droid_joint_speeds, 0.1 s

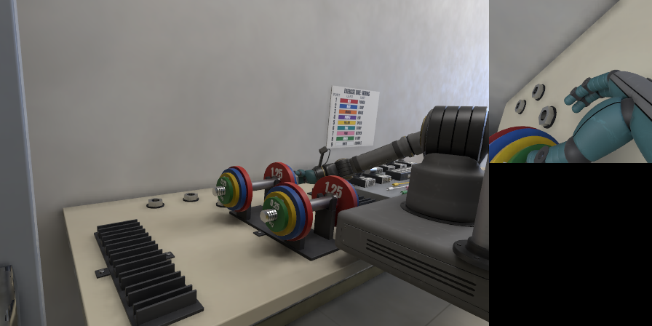R joints 76 87 62 98 14 35 -7, 517 14 87, -1 100 0, 90 1 -44, 63, tips 21 -1 104, 20 74 105, 6 75 105. Torso joints 574. Base. Camera -155 649 301, 80 -57 -18, -57 -82 4

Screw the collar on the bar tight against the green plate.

[0.10, 0.13, -0.10, 0.06, -0.05, -0.02, -0.16, 0.32, 0.002, 0.011, -0.003, 0.000, 0.000, 0.000, 0.000, 0.000, 0.000, 0.000, 0.000, 0.000, 0.00]
